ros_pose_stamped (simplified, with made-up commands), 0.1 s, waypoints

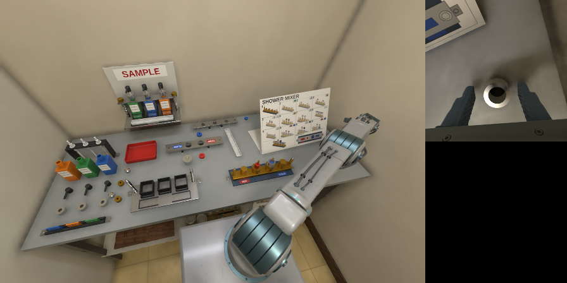R 418 -648 27, 13 -3 -99, -26 -97 0, 57. Base. Head -12 49. Camera 0 134 736, 65 -13 -75, -20 -98 0
pose: {position: {x: 0.4175, y: -0.6480, z: 0.0268}, orientation: {x: 0.989, y: -0.129, z: 0.067, w: 0.008}}
gripper: {position: 0.0569}
base: {forward: 0.0000, left: 0.0000, turn_left: 0.000}
head: {pan: -0.205, tilt: 0.850}

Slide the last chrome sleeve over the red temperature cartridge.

pose: {position: {x: 0.4173, y: -0.6483, z: 0.0209}, orientation: {x: 0.990, y: -0.127, z: 0.068, w: 0.008}}
base: {forward: 0.0000, left: -0.0001, turn_left: 0.000}
head: {pan: -0.217, tilt: 0.850}
